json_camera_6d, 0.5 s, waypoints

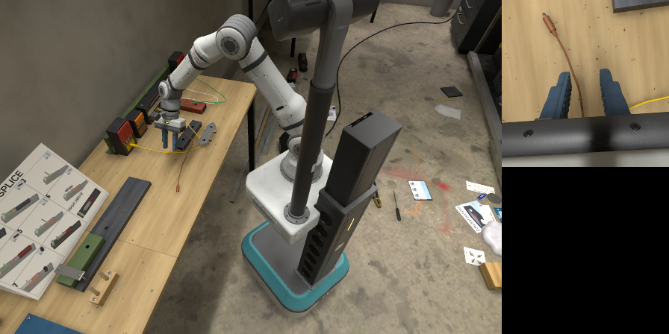R -324 -82 1179, -13 90 42, -94 -24 22, 30. Base. Camera 985, -2 -63 -77
{"arm": {"position": [-0.324, -0.082, 1.179], "rotation": [-0.301, 0.371, -0.878, -0.945, -0.239, 0.223], "gripper": 0.030}, "base": [0.000, 0.000, 0.000]}

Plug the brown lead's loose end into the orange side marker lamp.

{"arm": {"position": [-0.302, 0.012, 1.158], "rotation": [0.079, 0.402, -0.912, -0.995, 0.089, -0.047], "gripper": 0.030}, "base": [0.000, 0.000, 0.000]}
